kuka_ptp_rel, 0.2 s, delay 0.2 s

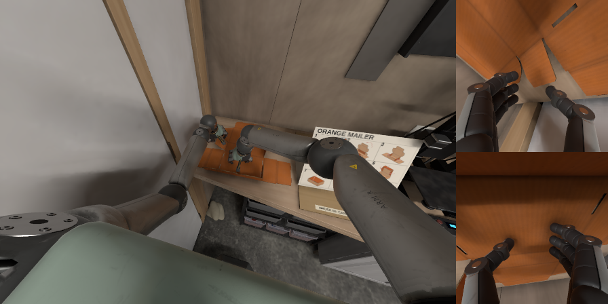R joints 79 -8 -115 51 -49 -8 57, 647 94 25, 33 13 -93, -12 99 10, 59, tips 0 -40 145, 23 38 146, 0 37 146, -23 37 146. L joints 31 3 0 71 -7 -71 -36, 749 252 69, 50 2 -86, -64 68 -36, 45, tips 0 33 145, 23 -31 147, 0 -31 147, -23 -31 147. Torso joints 918. Base. Camera 123 18 716, 62 17 -76, 26 -97 0

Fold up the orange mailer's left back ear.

R: PTP_REL {A1 0.01, A2 0.02, A3 0.00, A4 0.05, A5 0.01, A6 -0.02, A7 0.01}
R: GRIP(44.2)
L: PTP_REL {A1 0.62, A2 -2.17, A3 4.11, A4 -0.88, A5 -4.23, A6 -0.19, A7 -1.56}
L: GRIP(45.6)
